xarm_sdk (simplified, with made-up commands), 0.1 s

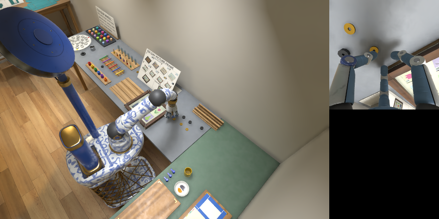R 514 55 870, -1 1 -100, -52 86 2, 34, tips 0 -25 146, 21 13 147, -21 12 147. Base. Camera -32 -663 2186, 33 49 -81, 83 -56 0
arm.set_servo_cartesian([514.1, 54.8, 870.0, 179.1, -0.3, -148.9])
arm.set_gripper_position(202)
arm.move_thumb(0.0, -25.4, 146.4)
arm.move_index(21.3, 12.7, 146.6)
arm.move_middle(-21.1, 12.4, 146.6)
base.move(0.0, 0.0, 0.0)

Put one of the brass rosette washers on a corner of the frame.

arm.set_servo_cartesian([535.3, 39.4, 862.7, 179.5, -0.2, -143.4])
arm.set_gripper_position(214)
arm.move_thumb(0.0, -25.7, 146.7)
arm.move_index(22.3, 13.4, 147.1)
arm.move_middle(-22.5, 13.5, 147.1)
base.move(-0.1, 0.0, 0.0)
